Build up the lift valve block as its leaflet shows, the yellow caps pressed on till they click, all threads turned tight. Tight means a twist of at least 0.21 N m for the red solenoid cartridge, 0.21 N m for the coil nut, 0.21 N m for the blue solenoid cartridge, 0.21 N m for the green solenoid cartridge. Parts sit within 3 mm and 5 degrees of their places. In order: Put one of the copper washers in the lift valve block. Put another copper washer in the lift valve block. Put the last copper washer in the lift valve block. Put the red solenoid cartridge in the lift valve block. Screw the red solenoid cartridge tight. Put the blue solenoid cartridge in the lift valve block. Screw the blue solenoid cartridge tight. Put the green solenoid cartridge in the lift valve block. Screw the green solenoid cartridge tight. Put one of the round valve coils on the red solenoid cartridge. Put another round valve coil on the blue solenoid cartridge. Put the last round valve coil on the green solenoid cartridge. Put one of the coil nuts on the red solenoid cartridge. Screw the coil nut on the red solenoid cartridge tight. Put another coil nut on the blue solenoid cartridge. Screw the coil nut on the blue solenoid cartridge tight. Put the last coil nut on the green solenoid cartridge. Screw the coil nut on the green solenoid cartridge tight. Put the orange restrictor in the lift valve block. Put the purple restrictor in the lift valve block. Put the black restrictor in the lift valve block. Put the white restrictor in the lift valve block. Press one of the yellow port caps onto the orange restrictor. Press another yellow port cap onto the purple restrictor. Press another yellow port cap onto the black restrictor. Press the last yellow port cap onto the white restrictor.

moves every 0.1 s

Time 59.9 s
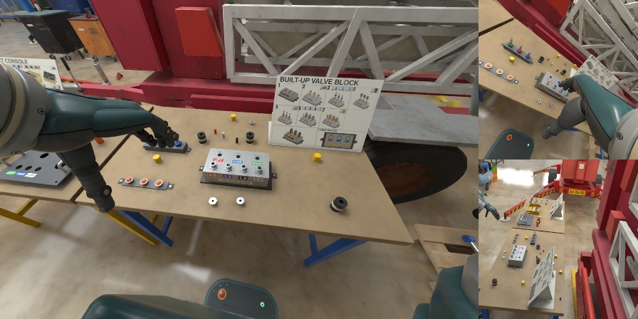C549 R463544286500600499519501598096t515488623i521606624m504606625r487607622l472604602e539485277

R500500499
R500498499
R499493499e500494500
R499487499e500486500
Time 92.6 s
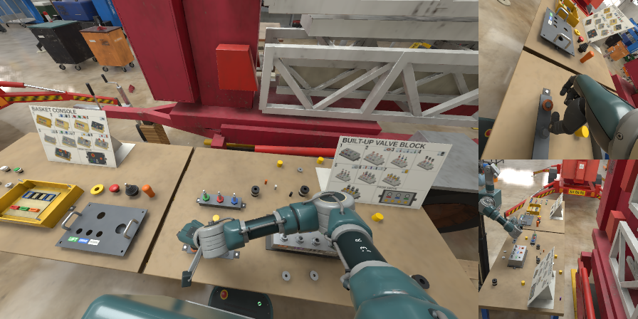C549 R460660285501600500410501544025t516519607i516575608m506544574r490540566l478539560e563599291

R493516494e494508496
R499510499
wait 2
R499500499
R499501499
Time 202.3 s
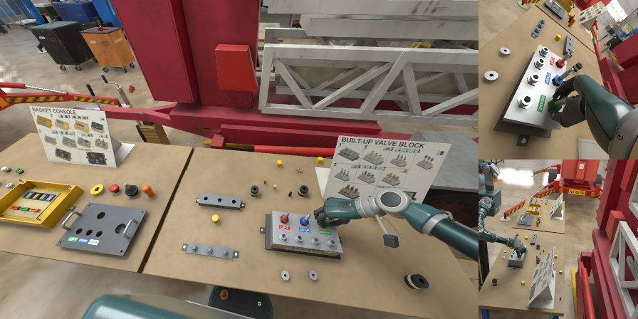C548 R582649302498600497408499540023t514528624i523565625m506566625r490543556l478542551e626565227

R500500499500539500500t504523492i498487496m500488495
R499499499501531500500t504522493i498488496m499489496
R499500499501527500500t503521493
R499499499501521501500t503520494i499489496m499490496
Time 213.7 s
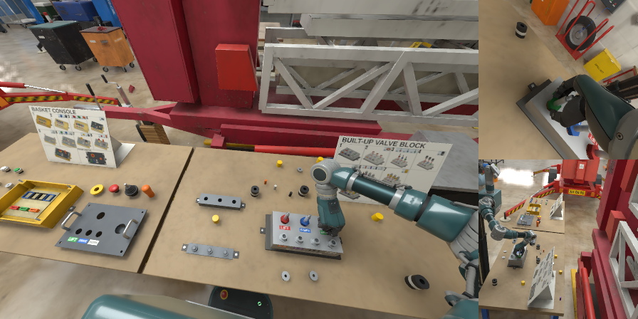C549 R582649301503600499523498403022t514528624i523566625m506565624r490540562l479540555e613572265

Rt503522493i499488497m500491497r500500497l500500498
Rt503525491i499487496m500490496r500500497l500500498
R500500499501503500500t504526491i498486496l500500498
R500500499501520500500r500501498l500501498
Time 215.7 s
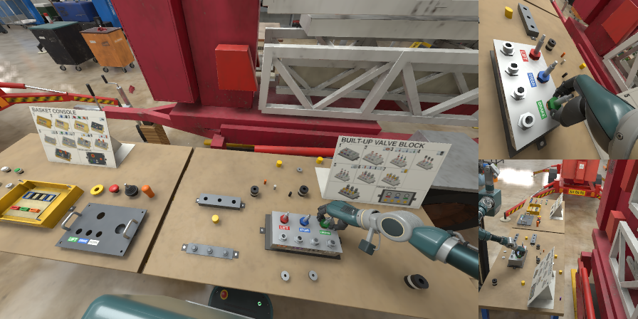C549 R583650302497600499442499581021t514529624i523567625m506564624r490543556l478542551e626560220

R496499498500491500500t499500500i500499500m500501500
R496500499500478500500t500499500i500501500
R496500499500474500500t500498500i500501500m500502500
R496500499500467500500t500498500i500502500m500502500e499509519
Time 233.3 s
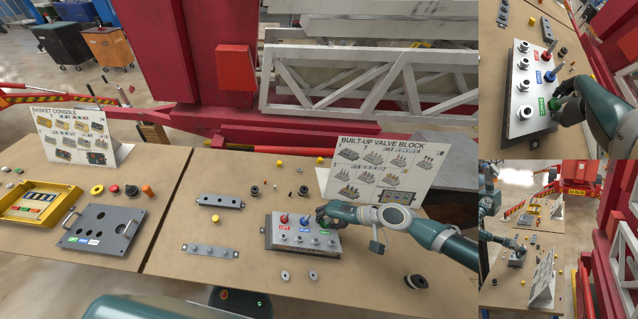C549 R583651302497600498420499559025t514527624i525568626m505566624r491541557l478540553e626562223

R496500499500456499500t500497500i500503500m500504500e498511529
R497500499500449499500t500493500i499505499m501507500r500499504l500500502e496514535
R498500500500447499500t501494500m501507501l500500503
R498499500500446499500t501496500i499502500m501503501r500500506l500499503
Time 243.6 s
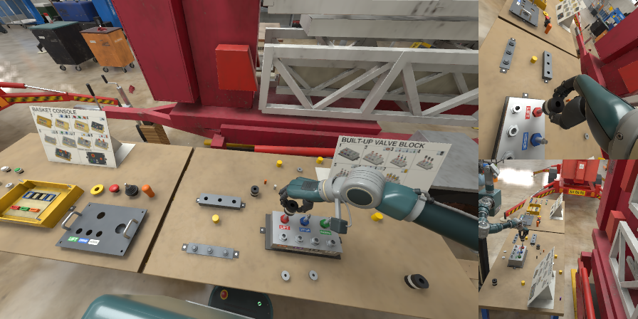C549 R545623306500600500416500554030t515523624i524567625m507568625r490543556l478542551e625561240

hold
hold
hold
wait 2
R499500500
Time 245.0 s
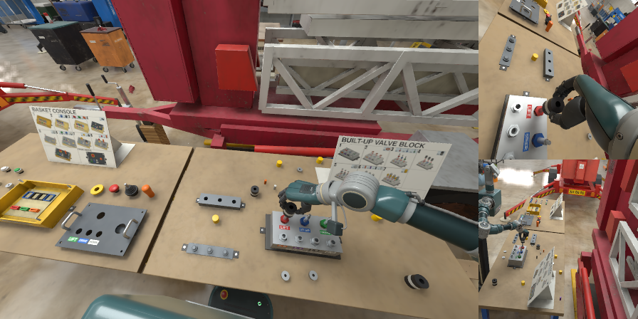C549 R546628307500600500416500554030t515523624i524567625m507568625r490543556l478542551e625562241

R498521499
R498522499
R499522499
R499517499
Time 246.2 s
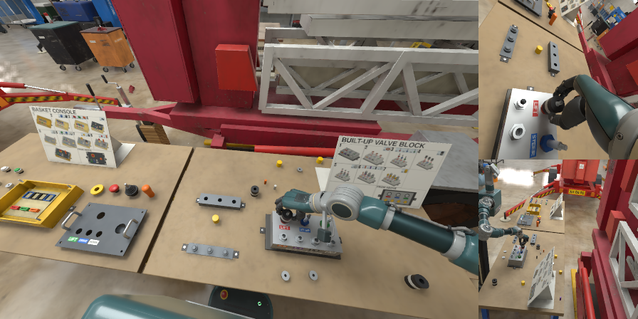C549 R546641307500600500415500553035t515521624i524570626m507570625r490543556l478542551e623567243

Rt500495500i500506500m500506500r500499501l500499501
Rt500496500r501497503l500500503
Rt500499500r500498506l500499504
R498498499i499501500l501497504
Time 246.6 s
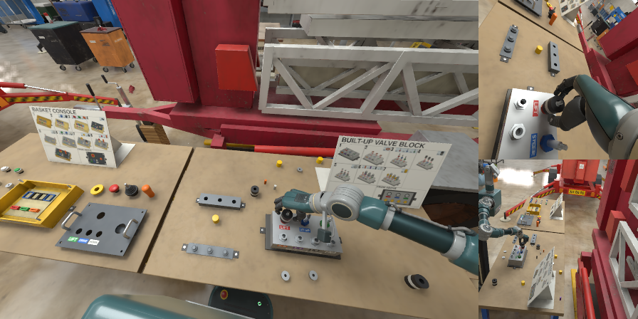C549 R546641307500600500415500553043t515517624i524576626m507576625r490540561l478541555e623567243

R498490499r500500503l501498504
R498480500t500499500i500501500m500501500r500500502l501499504
R493468507500501500500i500501500r500500502
R485464518500502500500r500500502
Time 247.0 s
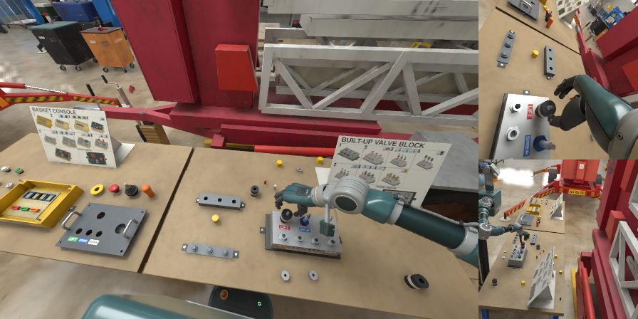C548 R544631310500600501416499555045t515517624i524576626m507576625r490540564l479539559e623565243

R475481532500503500500r500500502e489501537
R469504543499504500500r500500502e480510551
R467521547500505500500e474517552
R468528545500505500500
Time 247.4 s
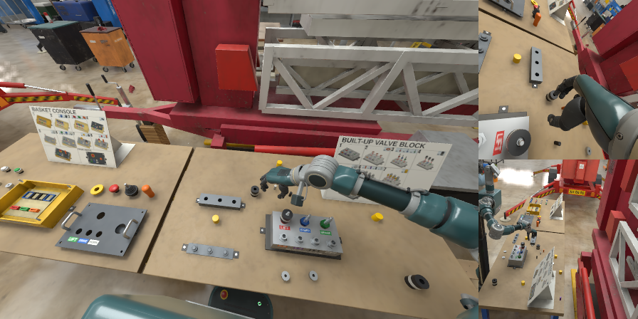C549 R531634327500600499420500560045t515517624i524576626m507576625r490540566l479539559e616568262

R470532541501504500500
R472533537501504500500
R477532530501503500500
R484530522501502499500
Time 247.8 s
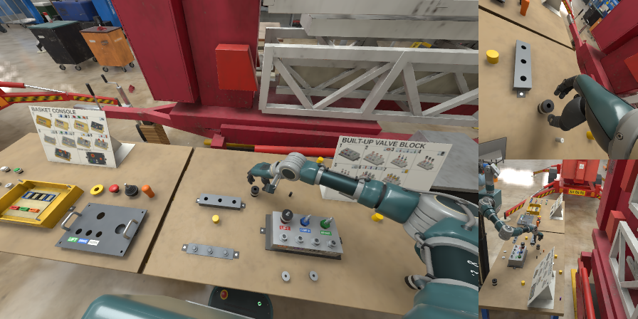C549 R521648342500600499422500563045t515517624i524577626m507577625r490540566l479539559e603578277

R492526512
R497519503501501500500
R499510499
hold
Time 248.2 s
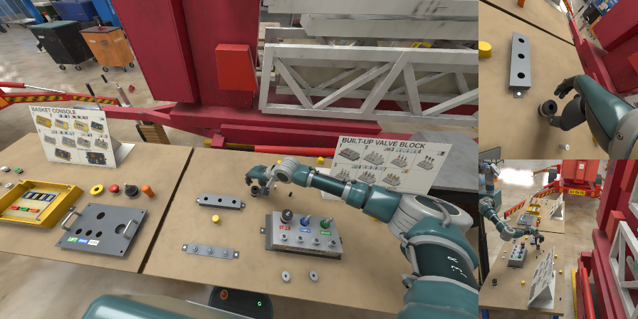C549 R520655344500600500423500564045t515517624i524577626m507577625r490540566l479539559e599582279

hold
hold
R499505499
R499510499
R499513499
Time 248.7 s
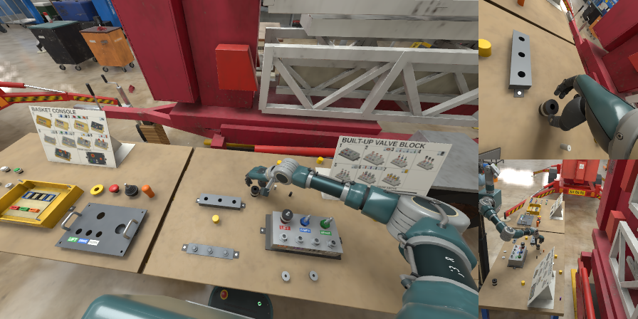C549 R520657344500600500423500564045t515517624i524577626m507577625r490540566l479539559e598583279

R499513500
R499512499
R499508499t500503500i500497500m500497500
R499504499t500505500i500494500m500495500e499499502
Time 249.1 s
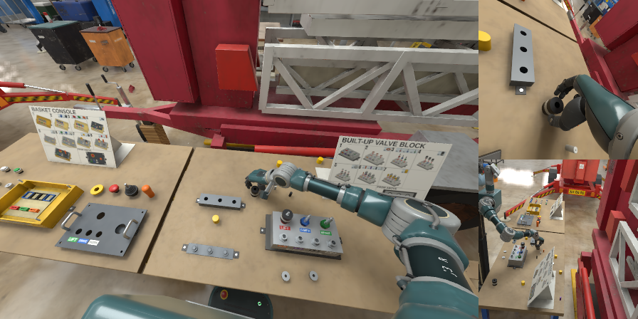C549 R520662344500600500423500564044t515517624i524576626m507576625r490540566l479539559e597586279

R499502499m500495500
Rt500504500i500494500m500495500
Rt500499500i500494500m500495500
Ri500494500m500495500
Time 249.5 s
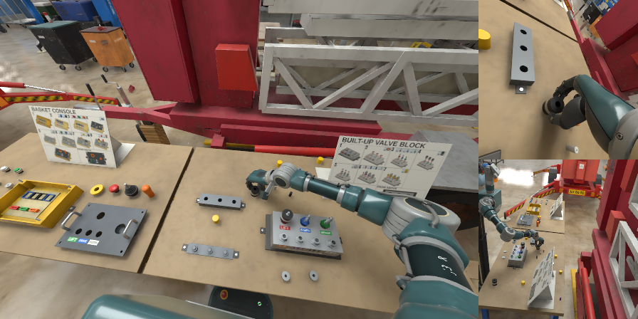C549 R520662344500600500423500564034t515521624i524569626m507569626r490540566l479539559e597585280

Rt500499500i500498500m500499500
Rt501508499i500498499m499498499r500500499
R499500499t501516497i499495498m499496498r500500497l500500498
Rt501519496i499493498m499493497l501500497
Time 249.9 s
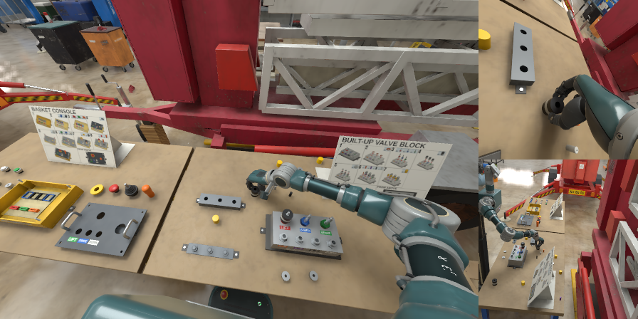C549 R520663344500600500423500564031t515521624i524567625m506567625r490540565l479539559e597585280

Ri499492498r500500497
R499497499t501514497r500500497l501501497
R500488498t501511498i499493498m500495498r500500497
R503475495r500500497l500500498
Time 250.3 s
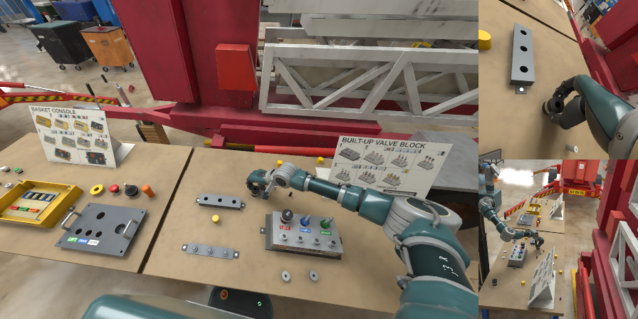C549 R520661344500600500423500564030t515522624i524567625m506567625r490540561l479540555e597584279

R512464487501501500500t501513497i499492498m500494498r500501497l500500498
R521458478500502500500t501513498l500500498
R528459472500502500500t501515497r500501498l500501498
R531462469500502500500t501516497i499491498m500493498r500501498
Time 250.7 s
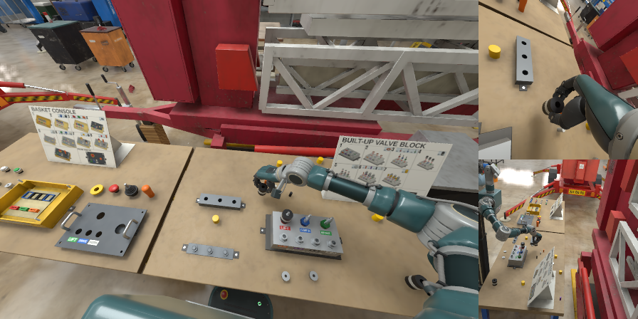C549 R529645336500600501425500566030t515522624i524567625m506567625r490541558l479540553e609576270

R534466467500503500500t501517496l500501499e530475461
R535468466499503500500r500501499l500501499e528474457
R535471464499502500500r499501499e525476452
R536472464499502500500e521478448
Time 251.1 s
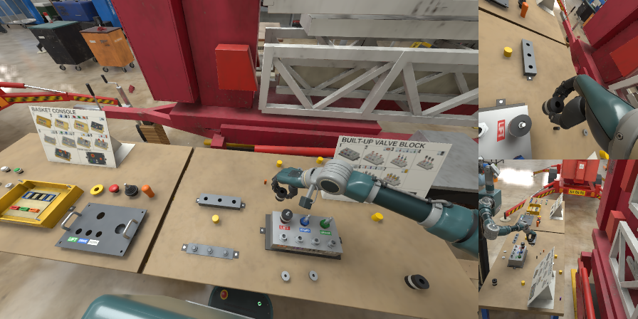C549 R544631323500600501427499569030t515522624i524567626m506567625r490542556l478541551e621566252

R537474464499502500500e517477445
R536476465500502500500
R532483469500502500500
R526490474
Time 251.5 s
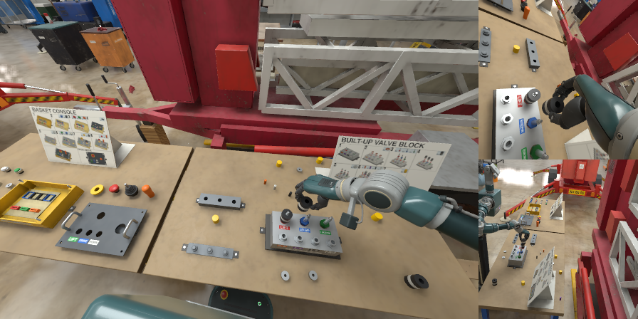C548 R559621309499600501430499571030t515523624i524567626m506567625r490542556l478541551e626557229

R515502485
R505511495
R500510499
hold
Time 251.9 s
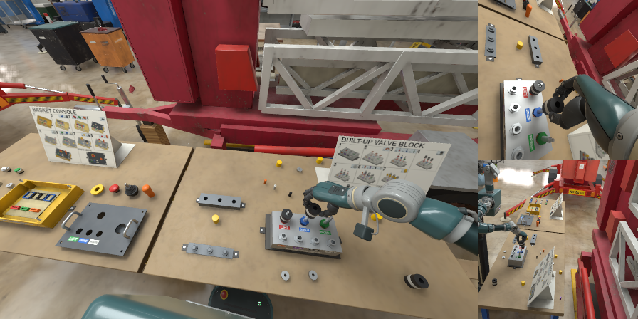C549 R564624305499600501430499571030t515523624i524567626m506567625r490542556l478541551e627556223

hold
hold
hold
R499500501499500499500
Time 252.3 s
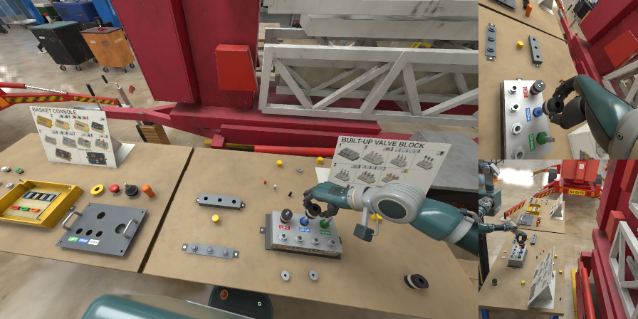C548 R564624304499600501430499571030t515523624i524567626m506567625r490542556l478541551e627556223

R499502502498500499500
R499507501
R499513500t502517496i498490497r500501500
R498518499
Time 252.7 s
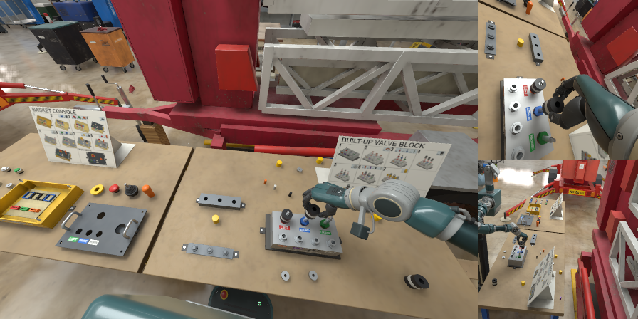C549 R564627305500600499430501571030t515523624i524567626m506567625r490542556l478541551e627557225

R498521499
R499522499
R499521499
R498517499
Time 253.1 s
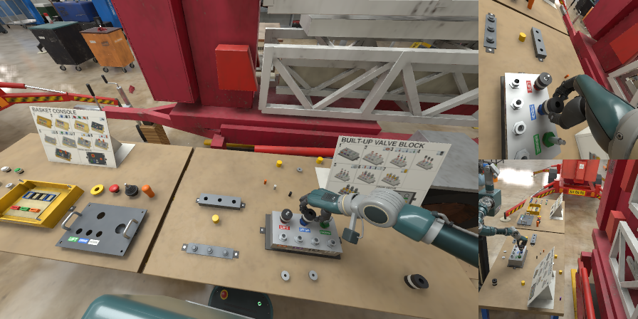C548 R564637305500600499430501571030t516522624i524567625m506566625r490543556l478541551e626560228

R498512499
R499507500
R499504500t500513497i499493498m500495498
R499502500t500504499i500497499m500498499
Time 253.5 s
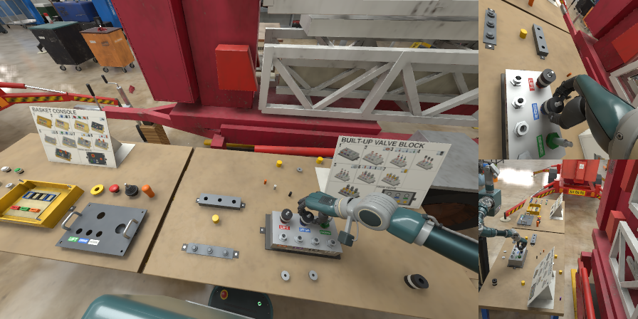C548 R564641305500600499430501571030t516522624i524567625m506566625r490543556l478541551e626562229

R499502500t500499500i500501500m500501500
Rt500499500m500502500
Rt500499500i500502500m500503500
Rt500498500i500502500m500503500
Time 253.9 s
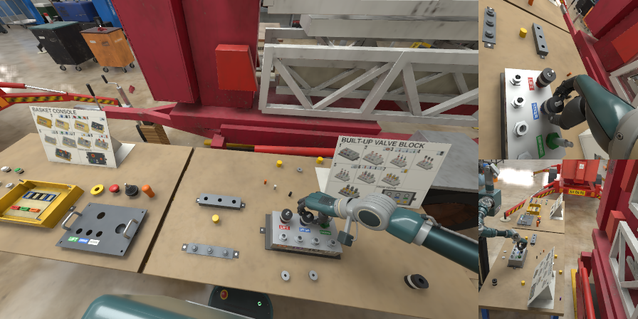C549 R564642305500600499430501571034t516520624i524569625m506568625r490543556l478541551e626562229

Rt500495500i500507500m500506500r500499501l500499501
Rt500496500m500506500r500498504l501498503
Rt499500500i500504500r500499503l501498505
R498499498r500499507
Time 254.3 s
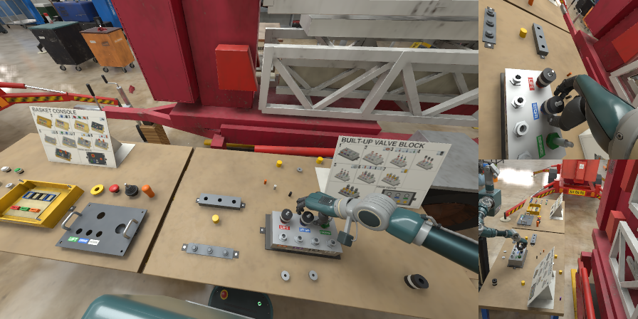C549 R564642305500600499430501571044t516517624i524575625m506575625r490541559l479539554e626562229

hold
R498499499r500499505l500500502
Rr500500502
Rl500500502
hold
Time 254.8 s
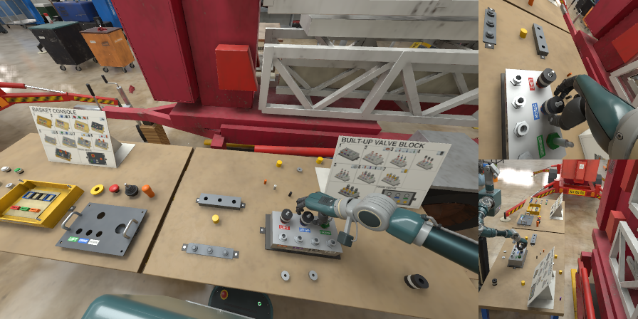C549 R564641305500600499430501571042t515518624i524575625m506575625r490540566l478539558e626562229

R498494499l501500502
R498485499
R505475496500501500500t500499500i500501500m500502500
R515466490500502500500
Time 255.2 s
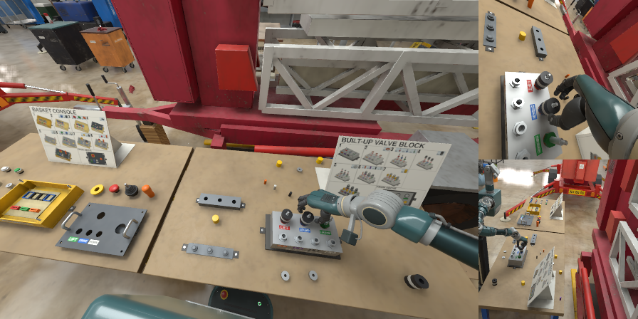C549 R565636304500600499430501572043t515518624i524576626m506576625r490540566l479539560e626559226

R528468483500503500500
R540480476500503500500t500499500
R548493473500504500500
R551501473500505500500e492486457
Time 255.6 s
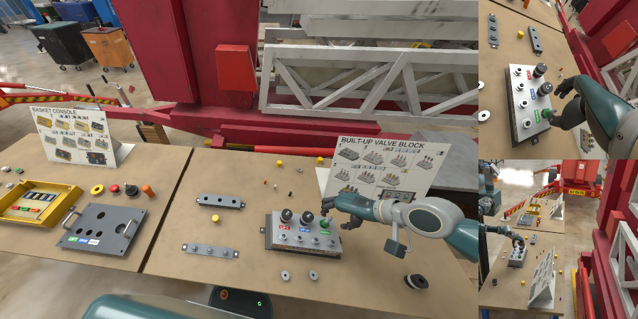C548 R581626296500600499434500575045t515517624i524576625m506577625r490540566l479539560e625551208

R550506473500505500500
R550509473500505500500
R550512472499505499500
R550514472500506499500
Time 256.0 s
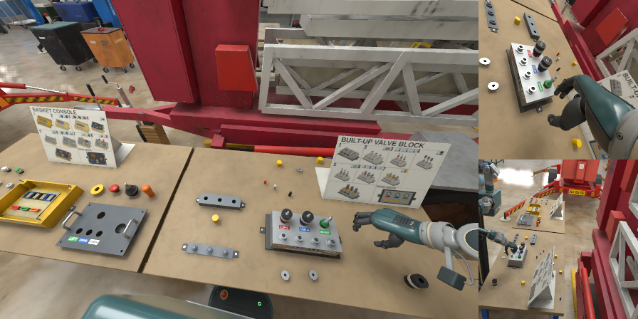C548 R604630284500600499440500580045t515517624i524576626m506577625r490540566l479539560e621546194

R550515473500506499500
R550515473500505499500
R549516474500505500500e497507492
R549517474500505500500e499511496
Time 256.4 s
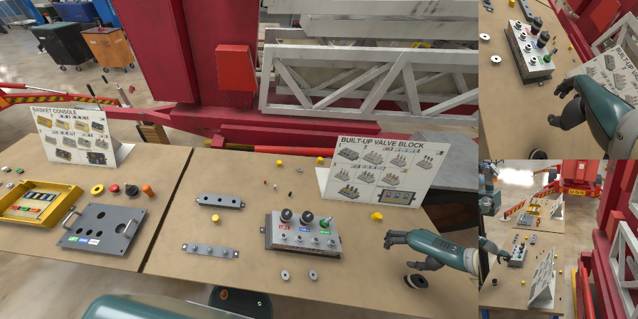C548 R626637273500600500447500585045t515517624i524576626m506577625r490540566l479539560e618547188

R547519475500504499500
R544521476500504499500
R537522480500503499500
R528524485499502499500
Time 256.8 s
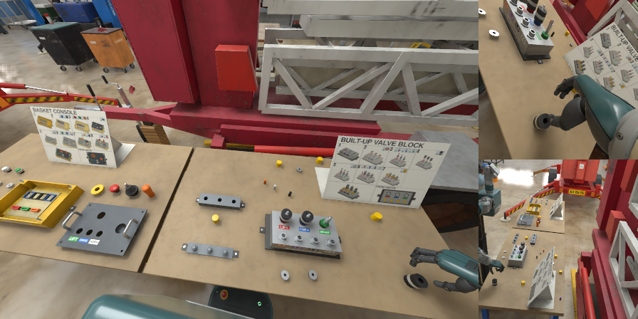C548 R645646263500600500452500588045t515517624i524576626m506577625r490540566l479539560e619551190

R517522491
R507518496500501499500
R500512499
R498505500
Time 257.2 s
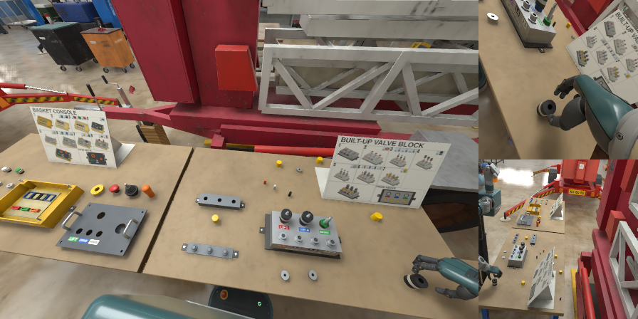C548 R649654260500600500453500588045t515517624i524576626m506577625r490540566l479539560e621553195

hold
hold
R498499499
R498502499
R497506498500500501500
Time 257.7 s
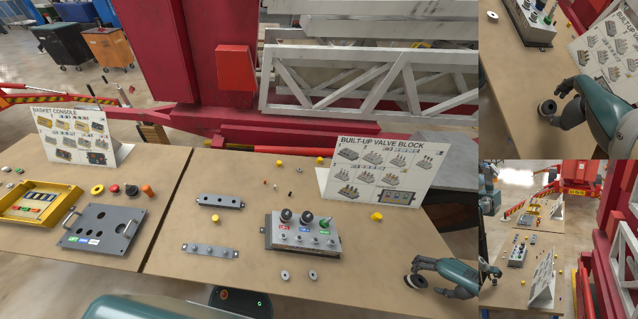C548 R650655260500600500453500588045t515517624i524576626m506577625r490540566l479539560e621553196

R497510499
R498513499
R499511500
R498508500
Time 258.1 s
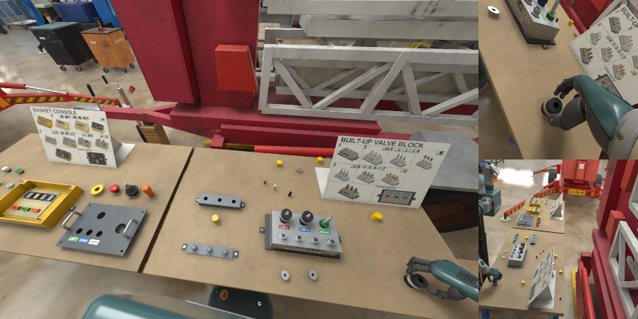C548 R649660260499600500453500588045t515517624i524576625m506577625r490540566l479539560e623554200

R498505500t500505500i500495500m500496500
R498502499
R498500499t500505500i500494500m500496500
Rt500504500i500494500m500496500
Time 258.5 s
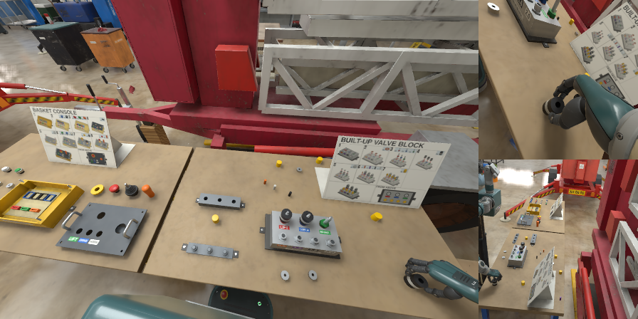C548 R649662260500600500453500588036t515521624i524571626m506573625r490540566l479539560e623555201

Rt500504500i500494500m500496500
Rt500499500i500499500m500496500
Rm501496500
Rt500505499i499496499m500499500
Rt501513498i499492499m500498499r500500498l500500498
Rt501515497i499492498m500497498r500500497
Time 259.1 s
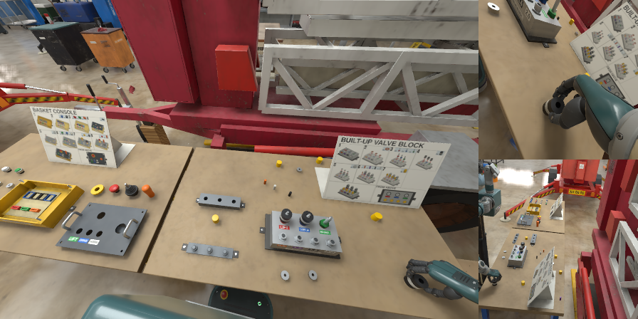C548 R649662260500600500453500588031t515522624i524568626m506569625r490540565l479539559e623555201

Rm500496498r500500497l501500497
Ri499492498m500495499r500500497
Rr500500497l501501497
R499498501t502514497i498491498r500500497
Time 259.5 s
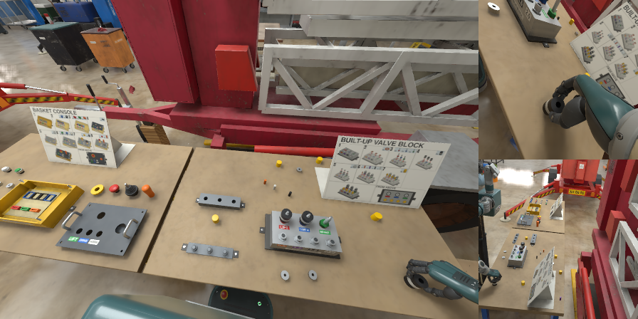C548 R649662260500600500453500588030t515523624i525567626m506569625r490540561l479539556e623555201

Rr500500497l500500498
R498498501m500494498r500501497l500500498
Rt501515497l500500498
Rr500501498l500501498
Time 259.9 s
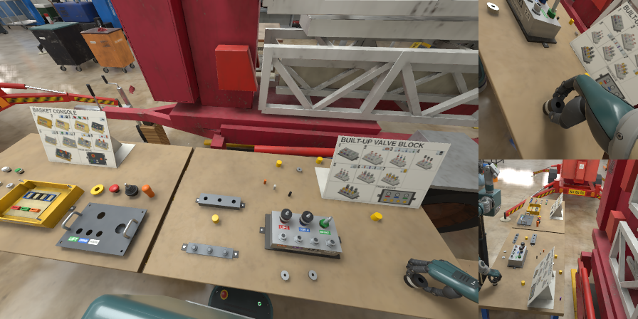C548 R649662260499600500453500588030t515523624i524567626m506569625r490541558l479540553e623555201

R497497500t501516496
R493488503i499490498r500501499l500501499
R486478507l500501499
R474471514500499500500t501517496i499490497m500494498r499501499
